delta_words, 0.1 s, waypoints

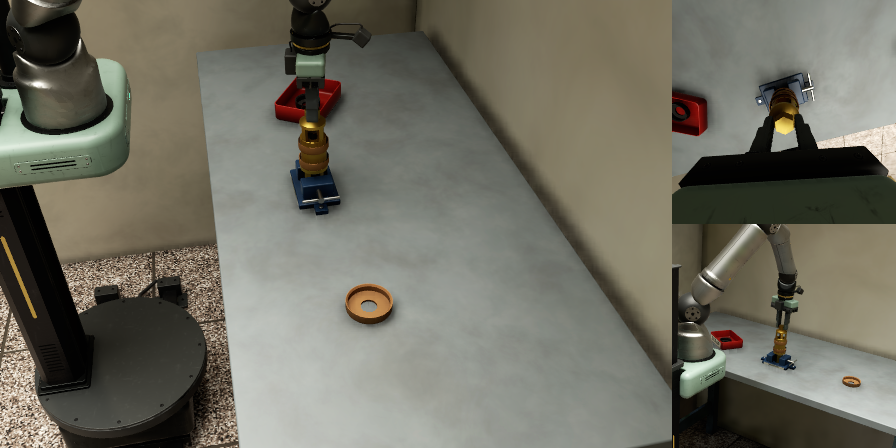R -45 654 1099, -1 100 0, -1 0 -100, 30. Camera 833, 0 64 77, 100 0 0

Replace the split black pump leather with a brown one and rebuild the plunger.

R down 1 close 30
